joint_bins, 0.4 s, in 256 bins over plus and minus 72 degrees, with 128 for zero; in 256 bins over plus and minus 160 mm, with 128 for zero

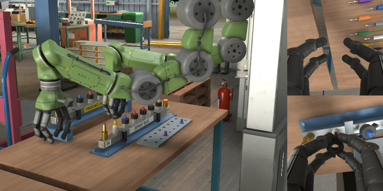R joints -31 3 60 39 135 126 -96, 499 51 145, 1 0 -100, -15 -99 0, 5, tips 19 -9 147, 18 11 146, -18 10 148, -18 -11 146. L joints 41 3 52 63 108 162 -33, 426 495 204, 0 0 -100, 17 99 0, 28, tips 18 22 147, 18 -22 146, -18 -22 147, -18 22 147. Torso joints 797. Base. Camera -379 1342 633, 48 -84 -26, -87 -50 0

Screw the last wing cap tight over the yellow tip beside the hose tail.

128 128 124 129 131 124 130 0 128 128 128 128 128 128 128 128 128 128 128 128 128 128 128 128 128 128 128 58 128 128 128 128 128 128 128 128 128 128 128 128 128 128 128 128
